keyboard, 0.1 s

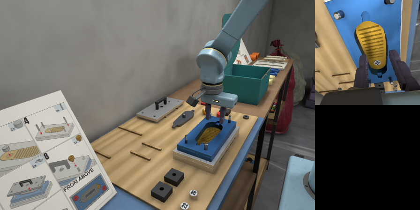R 159 325 631, 0 100 3, 80 2 -60, 36. Camera 432, -2 40 92, 100 5 0

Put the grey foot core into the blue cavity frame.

> a9 r3 w20 x9
